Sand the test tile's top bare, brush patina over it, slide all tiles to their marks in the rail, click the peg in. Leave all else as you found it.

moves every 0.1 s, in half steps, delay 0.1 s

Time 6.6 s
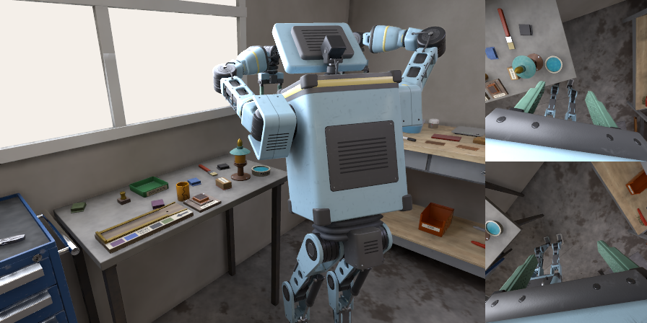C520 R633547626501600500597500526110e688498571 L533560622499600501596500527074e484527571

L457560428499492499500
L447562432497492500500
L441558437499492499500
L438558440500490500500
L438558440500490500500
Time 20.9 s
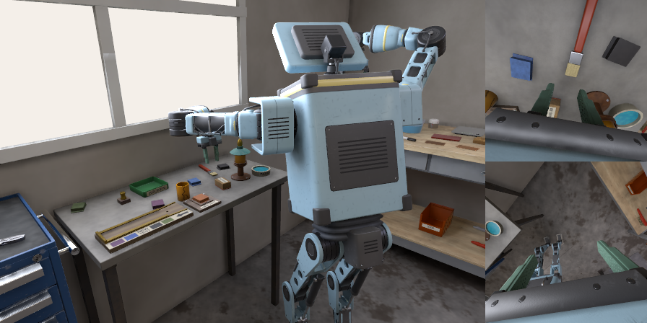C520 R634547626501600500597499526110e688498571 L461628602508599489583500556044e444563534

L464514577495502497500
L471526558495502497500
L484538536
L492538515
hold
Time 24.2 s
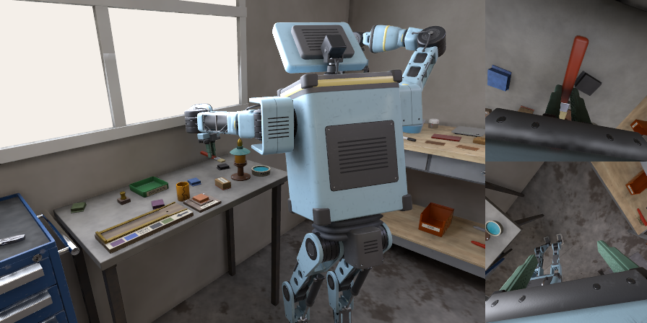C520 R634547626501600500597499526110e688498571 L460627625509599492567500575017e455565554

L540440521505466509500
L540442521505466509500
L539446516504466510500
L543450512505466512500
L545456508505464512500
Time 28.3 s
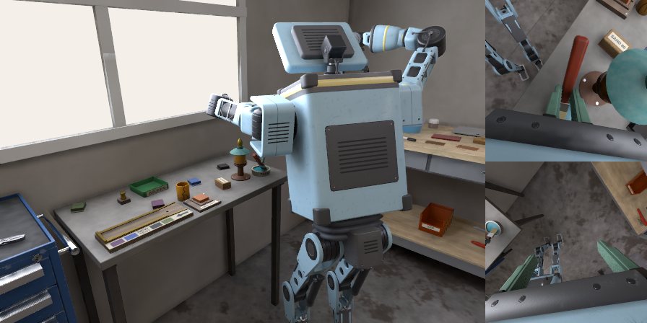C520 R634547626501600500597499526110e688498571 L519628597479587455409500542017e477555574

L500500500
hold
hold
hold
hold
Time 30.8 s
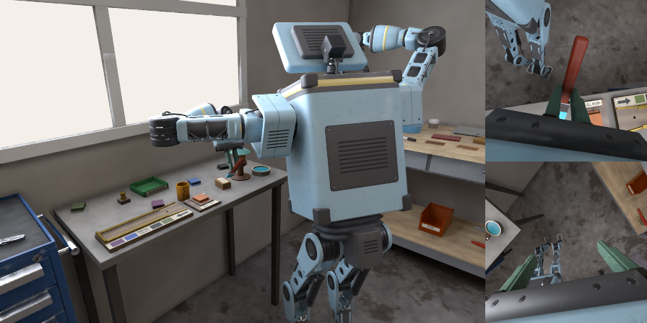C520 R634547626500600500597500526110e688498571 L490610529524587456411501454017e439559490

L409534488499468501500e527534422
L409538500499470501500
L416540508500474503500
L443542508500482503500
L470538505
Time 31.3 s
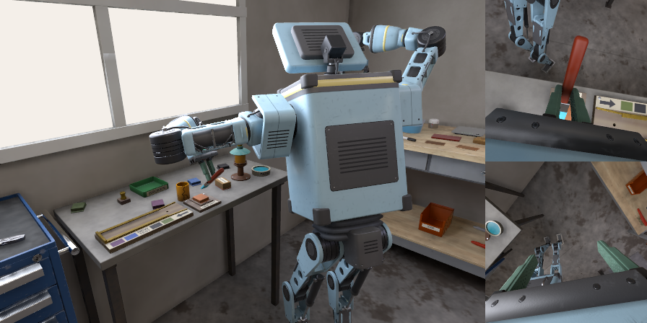C520 R633547626501600500597500526110e688498571 L470619526535586463427501432017e445566470

L490522504500498500500
L497508503
hold
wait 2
L498502504
L497506505
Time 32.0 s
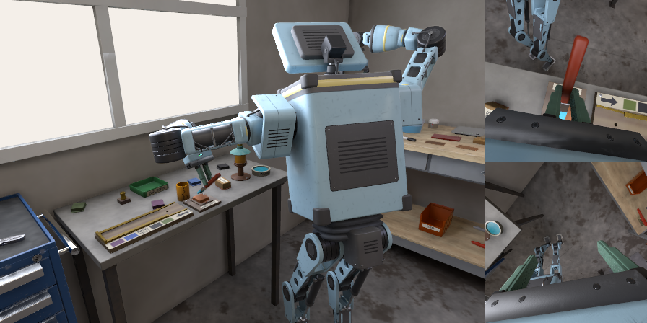C520 R633547626501600500597499526110e688498571 L466624527536586465429500429017e445566471

L497508505
L499510501
L500512500
L500512500
L500500500
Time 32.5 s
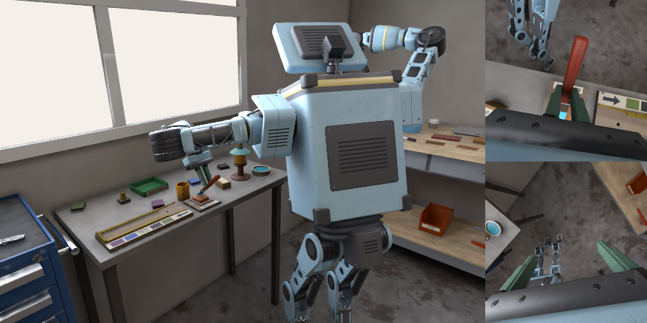C520 R634547626501600500597499526110e688498571 L465626528536586464429500429017e444566472

hold
hold
hold
hold
hold
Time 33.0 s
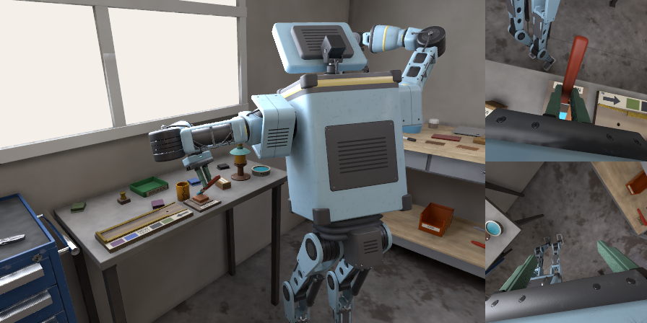C520 R633547626501600500597499526110e688498571 L465626528536586464429500429017e444566472

hold
L500502500
L507502493
L515502484
L520502480
L520500480
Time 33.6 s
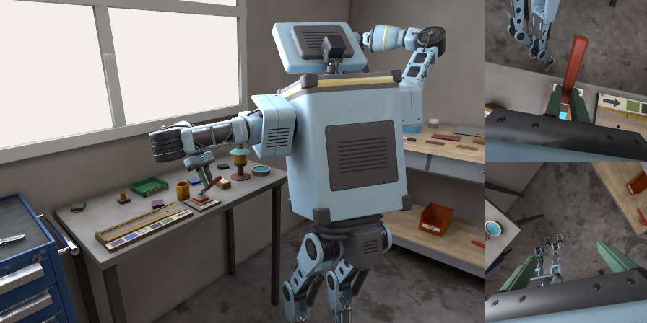C520 R633547626501600500597499526110e688498571 L466626527535587465429500430017e445566470

L518500481
L515502484
L500502494
L485502508
L476502516
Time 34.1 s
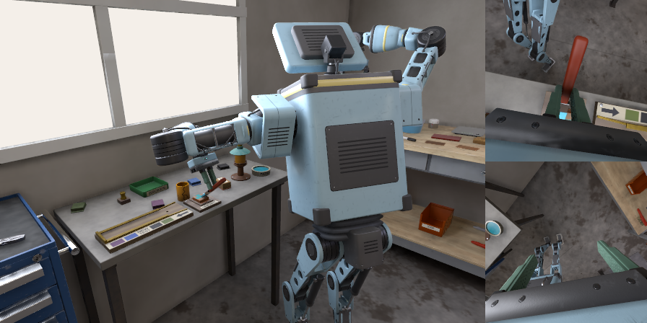C520 R634547626501600500597500526110e688498571 L470626522535587465429500430017e447566466

L475502520500500500500
L475502520
L478502514
L492502500
L504502483
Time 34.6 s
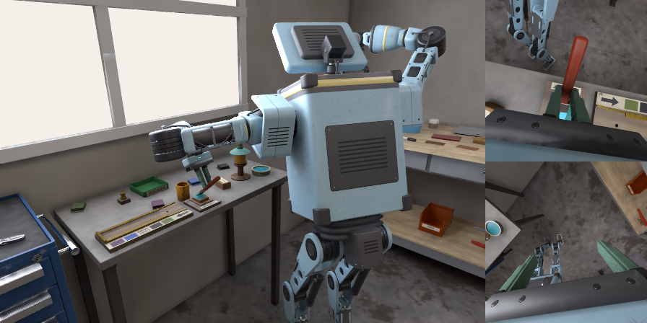C520 R634547626501600500597499526110e688498571 L465626527535587465429500429017e445565470

L511502474e511512474
L514502471
L514502471
L511502474e511490479
L499502490
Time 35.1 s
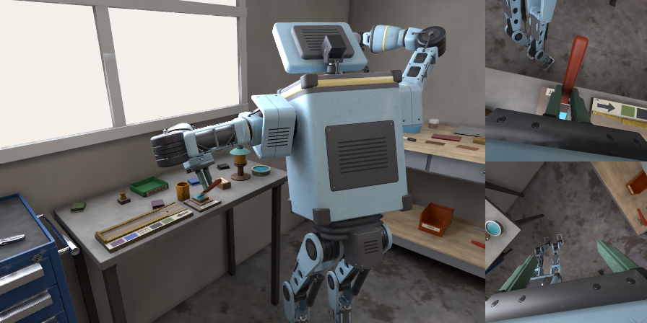C520 R634547626501600500597499526110e688498571 L467627521535587465429500429017e448567464

L486502505
L476502516
L473502518
L475502520
L478502517
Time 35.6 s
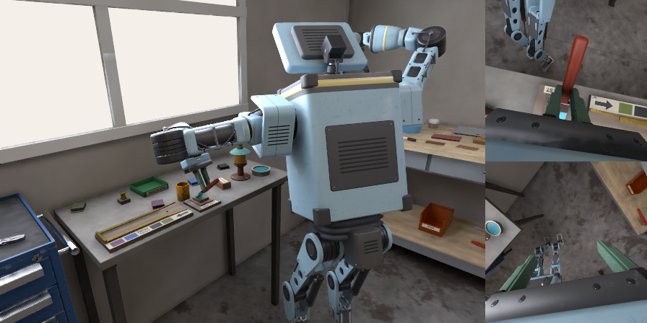C520 R634547626501600500597499526110e688498571 L464626522535587465429500429017e447565466

L493502501
L509502486
L518502478
L523502477
L523502477
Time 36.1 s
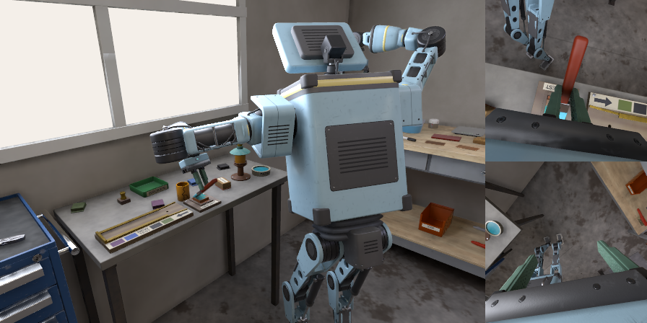C520 R633547626501600500597499526110e688498571 L463627522535587465429500429017e447565465

L520502480
L512502487
hold
hold
hold
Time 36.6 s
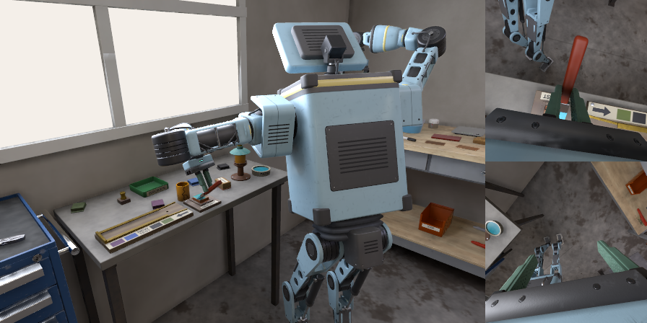C520 R634547626501600500597499526110e688498571 L467627517535587465429500429017e449565461

L498480504500506500500
L495462510500512500500
L493468522503522503500
L492490534505532503500
L492502539507536505500
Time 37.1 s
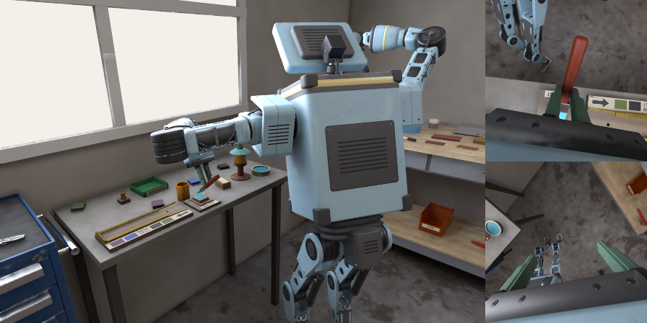C520 R634547626501600500597499526110e688498571 L466621521529588463421500439017e448564464

L489506539507536505500
L489506539507536505500
L492506539508536503500
L492506539508536503500
L491506541507536502500
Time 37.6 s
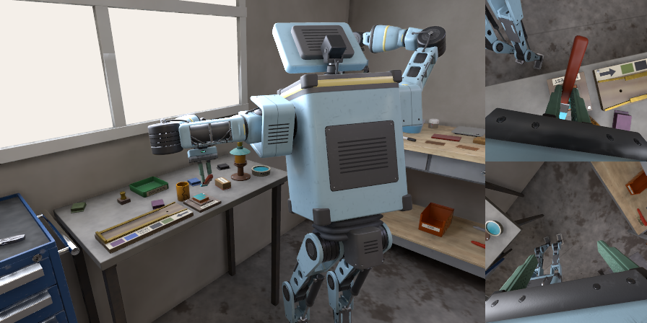C520 R633547626501600500597499526110e688498571 L463623531513591461405500469017e442562477

L491506541507536502500
L491506541508536500500
L491506541508536500500
L493504541508536500500
L493504541508536500500
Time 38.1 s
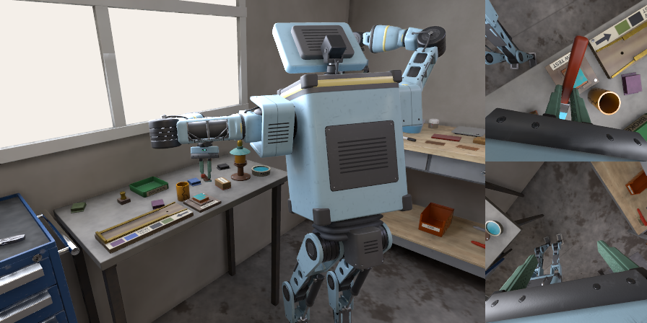C520 R633547626501600500597499526110e688498571 L461624542499594466400500502017e439561488

L492504542510536499500
L492504542509536498500
L493504541509536498500
L493506541509536498500
L493504541507536496500
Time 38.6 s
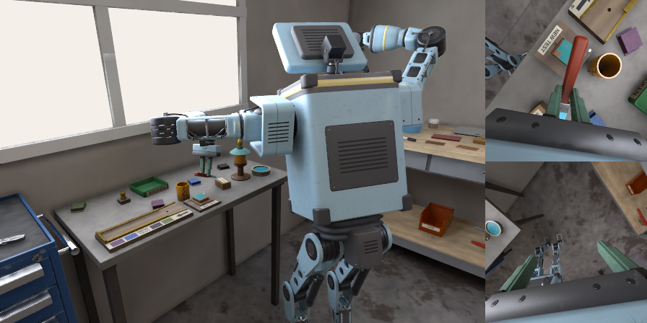C520 R633547626501600500597499526110e688498571 L459625554491596475407500536017e438560496

L495504542507536496500
L495504542507536496500
L495504542507536496500
L495504542507536496500e500492524
L495504542506536495500
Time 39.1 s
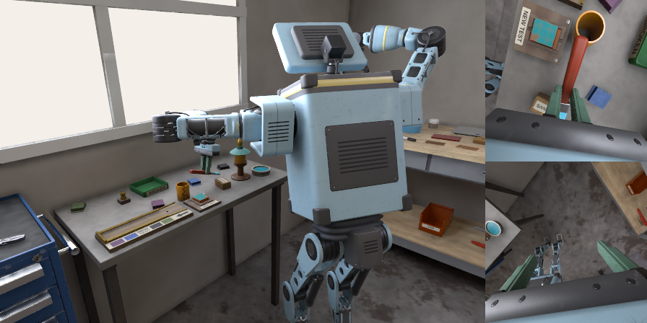C520 R633547626501600500597499526110e688498571 L457627565487598485424500565017e438560502

L495502542506536495500
L496504541506536495500
L496504538506534495500
L497504524502520496500
hold
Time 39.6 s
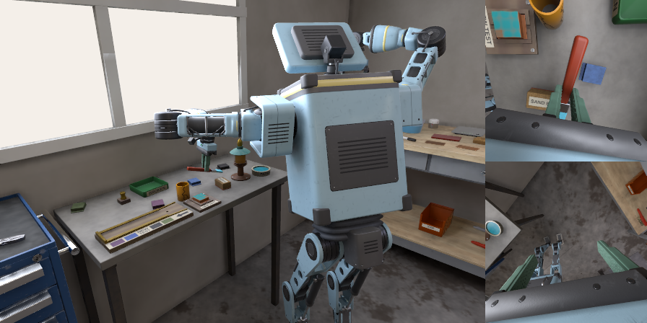C520 R634547626501600500597499526110e688498571 L456628575489599493447500585017e438559507

L500500500500502500500
hold
hold
L499500517503514497500
L497502535503530495500
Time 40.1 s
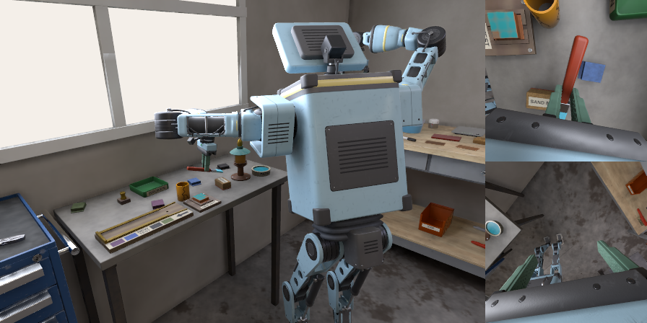C520 R634547626501600500597499526110e688498571 L456628576489599494451500587017e438559508

L498504542503536492500
L498504542503536492500
L496504541502536493500
L498504540502536493500
L498504540502536493500
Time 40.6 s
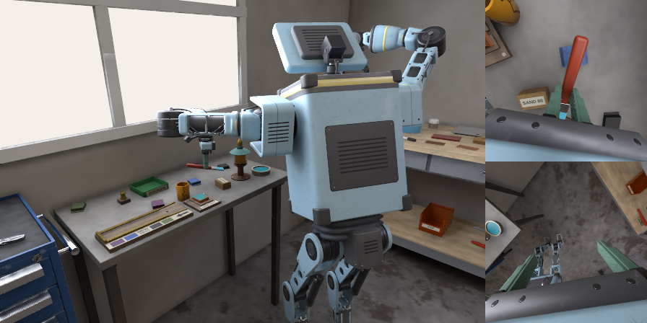C520 R634547626501600500597499526110e688498571 L455629587495600499483501598017e439559514

L498504540502536493500
L498504540500536492500e506494534
L496504538500536492500
L495502539499536493500
L496504538499536493500
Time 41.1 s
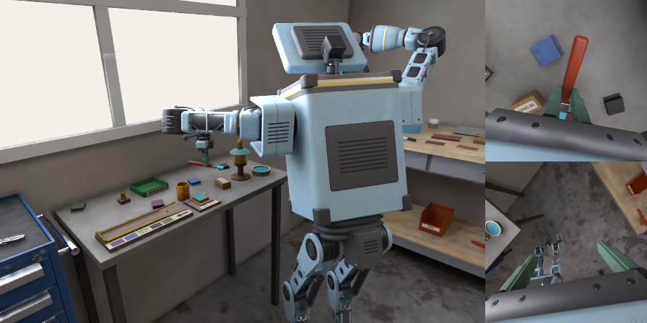C520 R634547626501600500597499526110e688498571 L454630598503600499516500599017e440559523

L498506537499536493500
L498508537499536493500
L496508538498536494500
L496508538498536494500
L497512535498538494500
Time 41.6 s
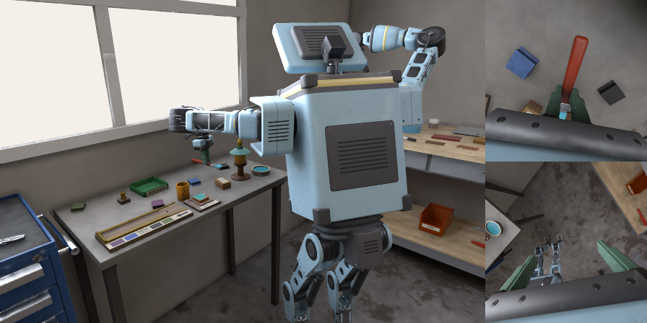C520 R633547626501600500597499526110e688498571 L454632608508600495548500588017e444560534

L497512532495538494500
L495514534495536494500
L497516535496534496500
L497520530496532496500
L499524525496528498500
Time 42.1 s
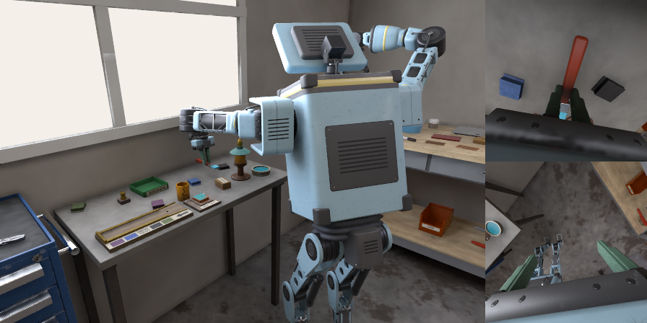C520 R633547626501600500597499526110e688498571 L453636617511599487574500567017e451564548

L498530518496520498500
L497532511499514499500
L497534505
L500532503
L500520500
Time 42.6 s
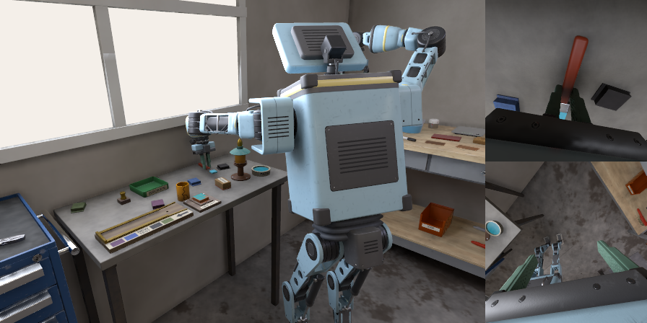C520 R633547626501600500597499526110e688498571 L452644621511598484583500556017e458569556

hold
L500500500
hold
L501496499
L499476493500496500500
L498456483503490503500
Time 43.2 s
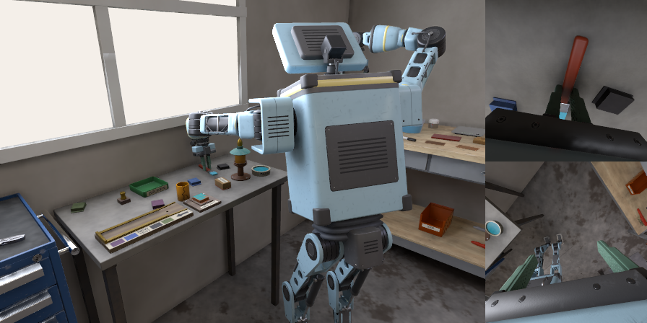C520 R633547626501600500597499526110e688498571 L452645621511598484583500556017e458570557

L499456466505480506500e456462445
L500466449508472506500
L501472441509466508500
L499474439508466509500
L499474439508466509500
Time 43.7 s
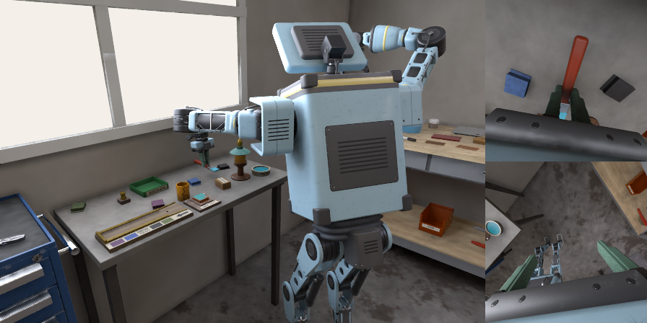C520 R633547626501600500597500526110e688498571 L452635609507600493568500574017e447562541

L499474439508466512500
L498476438508464512500
L498480438506464510500
L498484438505466512500
L498486438503466513500
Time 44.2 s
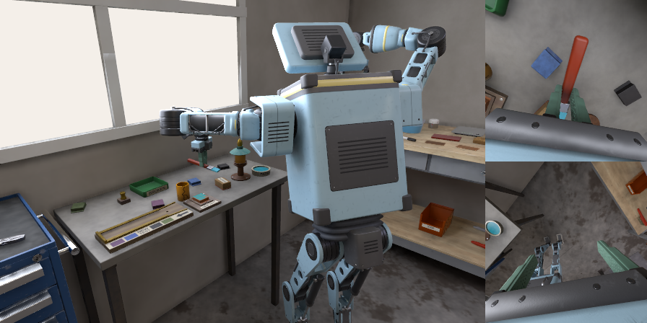C520 R634547626501600500597500526110e688498571 L452629594498600501543500590017e439559519

L498490435503466513500
L497492433502466514500
L495494432501464513500
L497496430501464513500
L497500430499466514500
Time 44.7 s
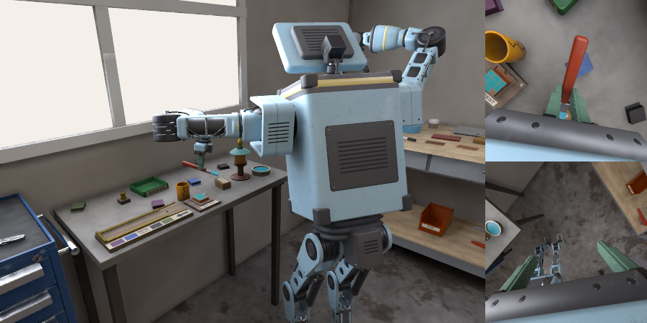C520 R634547626501600500597500526110e688498571 L451626574484599501509500600017e438560503

L497498430499466514500
L498496429498466513500
L498496429496466514500
L498496429496464514500
L498494429495464512500
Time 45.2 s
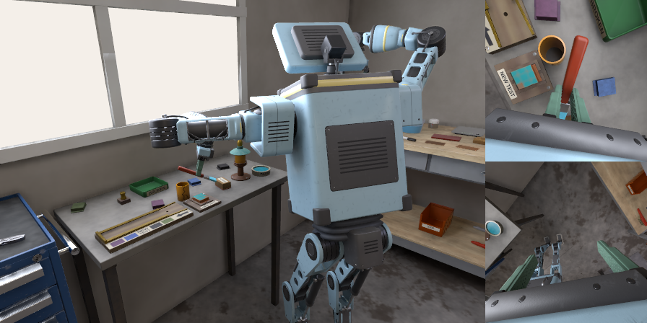C520 R634547626501600500597500526110e688498571 L450625555472596493477500597017e439561489

L500490428494466514500
L500490428494466514500
L500490428492466512500e511508461
L500488428491466511500e511510461
L501488429491466511500e511508461
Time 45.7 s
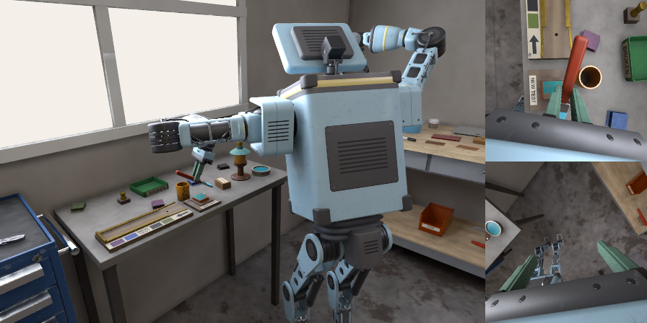C520 R633547626501600500597499526110e688498571 L450623536465591478447500585017e442561478

L501490435492468509500
L501508451493476507500
L500522470494486505500
L501516489497494503500
L500506497
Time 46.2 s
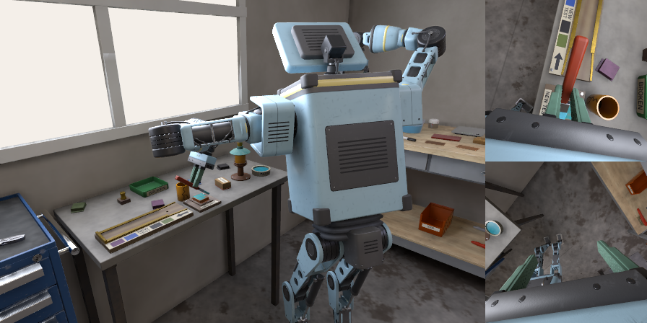C520 R634547626501600500597499526110e688498571 L450624522465587465430500571017e444562471

hold
hold
L499502501
L498504504
L500508503
L501510501
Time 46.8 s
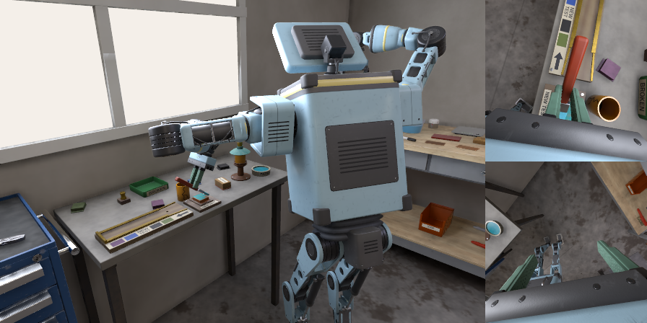C520 R633547626501600500597499526110e688498571 L450625523465587465429500571017e444562471

L500510500
L500510500
L500512500
L500500500
hold
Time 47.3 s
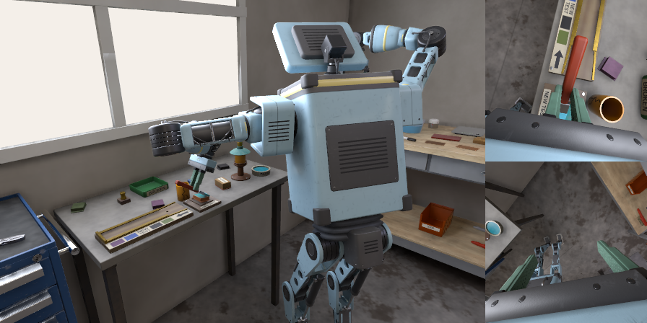C520 R634547626501600500597499526110e688498571 L450627523465587465429500571017e444562472

hold
hold
hold
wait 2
L500502500
L499502499
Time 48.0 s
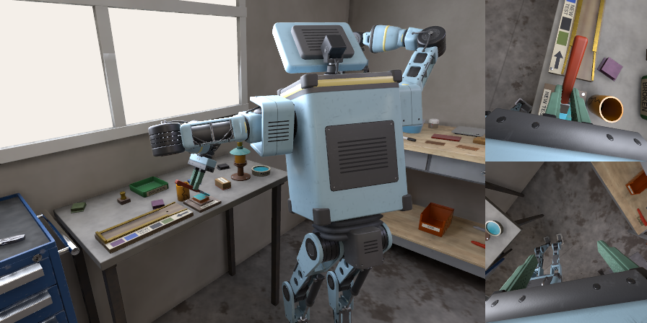C520 R633547626501600500597499526110e688498571 L450627523465587465429501571017e444562472

L495502497
L493500495
L495500494
L496500496
L497500497
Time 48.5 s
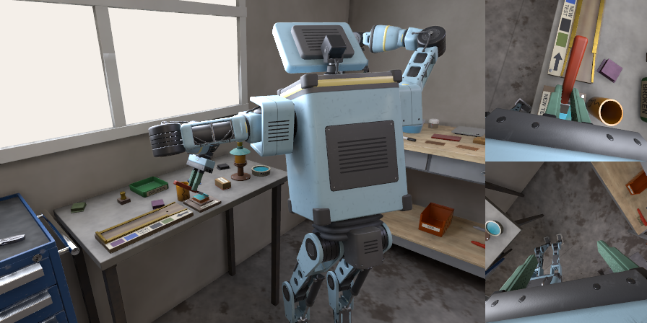C520 R633547626501600500597499526110e688498571 L449627522465587465429501571017e445562470

L500500500
L501500504
L504500507
L504500510
L504500510
